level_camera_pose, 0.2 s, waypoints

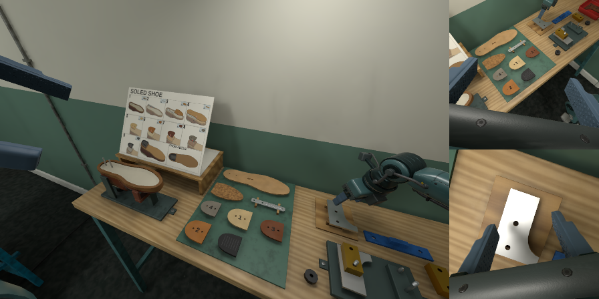R 406 446 393, -4 93 36, 99 -2 15, 67. L -188 66 170, 72 56 42, 35 23 -91, 110. Base. Camera 532, 0 54 84, 100 0 0
R602612348496593536599498515067 L453516292572556542535523409110 B500500500

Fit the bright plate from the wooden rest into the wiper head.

R600612349484595525582498558067 L453517293
